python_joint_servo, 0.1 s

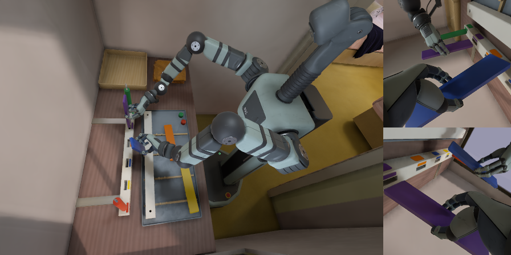R joints 106 21 10 85 -46 20 -138, 660 -148 958, 93 -2 -37, 2 100 0, 39, tips 13 12 104, 20 64 105, 6 64 105, -9 36 47. L joints 120 -10 -1 105 -39 49 -92, 595 51 977, 81 9 -57, -25 95 -20, 39, tips 13 -12 105, 20 -64 105, 5 -64 105, -9 -36 47. Torso joints 780. Base. Camera 546 391 1727, -22 -49 -84, -98 11 19
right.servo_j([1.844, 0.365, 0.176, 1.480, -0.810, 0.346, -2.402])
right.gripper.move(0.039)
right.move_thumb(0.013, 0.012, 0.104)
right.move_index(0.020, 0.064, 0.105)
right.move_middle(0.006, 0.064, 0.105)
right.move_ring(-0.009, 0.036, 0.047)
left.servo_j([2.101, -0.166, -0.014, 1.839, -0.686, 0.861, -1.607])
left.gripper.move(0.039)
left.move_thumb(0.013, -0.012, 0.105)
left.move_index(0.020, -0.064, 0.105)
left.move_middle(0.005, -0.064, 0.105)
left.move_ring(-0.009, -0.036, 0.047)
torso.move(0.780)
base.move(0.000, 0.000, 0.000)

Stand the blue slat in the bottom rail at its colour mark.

right.servo_j([1.843, 0.365, 0.175, 1.481, -0.811, 0.347, -2.403])
right.gripper.move(0.025)
right.move_thumb(0.015, 0.040, 0.097)
right.move_index(0.019, 0.050, 0.102)
right.move_middle(0.005, 0.050, 0.101)
left.servo_j([2.006, -0.193, -0.179, 1.679, -0.899, 0.796, -1.845])
left.gripper.move(0.024)
left.move_thumb(0.015, -0.040, 0.097)
left.move_index(0.019, -0.050, 0.102)
left.move_middle(0.004, -0.050, 0.101)
left.move_ring(-0.009, -0.036, 0.046)
